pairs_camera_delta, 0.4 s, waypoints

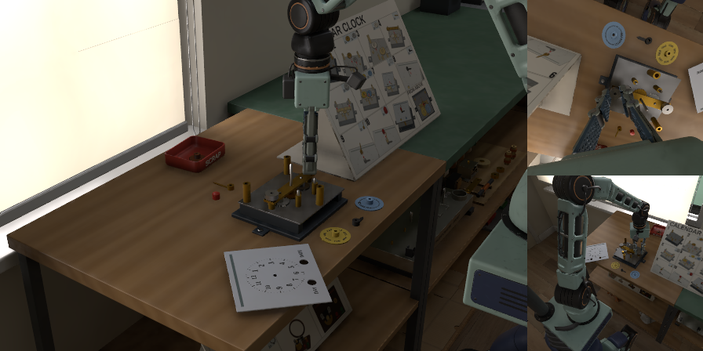R 86 -29 1333, 1 88 47, -3 47 -88, 22. Base. Camera 671, 0 -89 -46

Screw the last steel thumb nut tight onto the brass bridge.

position x=+0 y=+0 z=-1 rotation rx=+0.3 ry=+39.0 rz=+20.7 grip=-22 | base forward=+0 left=+0 turn_left=+0.0
